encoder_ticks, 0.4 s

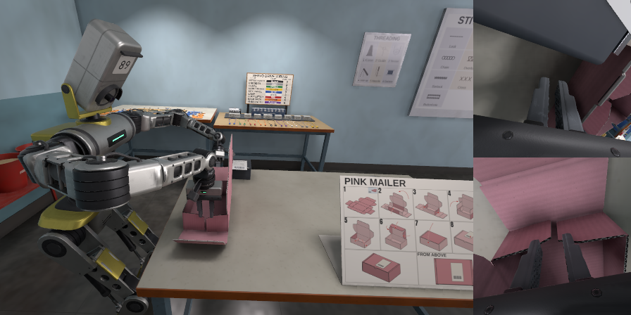R joints 100 36 -105 103 -83 75 -25, 438 -121 81, 1 7 -100, -100 1 -1, 27. L joints 79 66 -96 93 -56 61 -154, 438 247 31, 0 -63 -78, 25 -76 61, 10. Torso joints 348. Base. Camera 533 -716 541, 0 92 -39, 100 1 4
3188,2463,849,3219,1105,2904,1763,27,2947,2804,956,3105,1413,2737,295,10,348,0,0,2048

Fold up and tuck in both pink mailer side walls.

3171,2455,840,3201,1102,2897,1750,28,2964,2780,966,3145,1400,2722,373,33,347,0,0,2048
